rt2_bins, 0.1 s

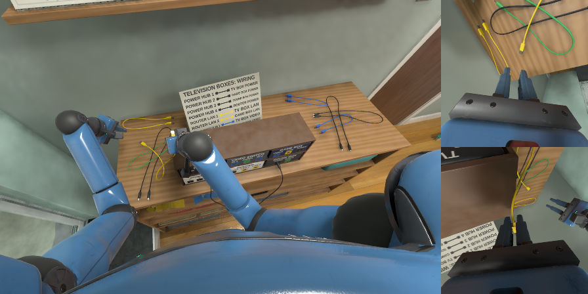R 472 89 226, 60 37 -70, -26 93 27, 13. L 605 326 153, 46 -16 -87, -67 59 -46, 21. Base. Camera 98 -11 758, 52 -9 -85, -17 -99 0

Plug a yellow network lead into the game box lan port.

0 127 125 129 127 128 124 255 136 131 115 143 139 142 171 128 128 128
